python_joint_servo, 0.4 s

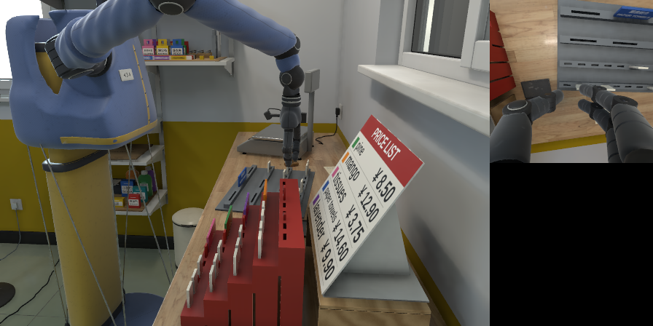R joints 112 31 -119 102 -65 16 71, 777 -137 198, -1 7 -100, 0 100 7, 26, tips 0 -25 177, 15 23 178, -15 23 178. Torso joints 832. Base. Camera 950 -1421 586, -23 92 -30, 97 24 -1
arm.servo_j([1.951, 0.535, -2.082, 1.788, -1.140, 0.276, 1.234])
arm.gripper.move(0.026)
arm.move_thumb(0.000, -0.025, 0.177)
arm.move_index(0.015, 0.023, 0.178)
arm.move_middle(-0.015, 0.023, 0.178)
torso.move(0.832)
base.move(0.000, 0.000, 0.000)

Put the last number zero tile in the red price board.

arm.servo_j([1.934, 0.438, -2.093, 1.744, -1.102, 0.296, 0.990])
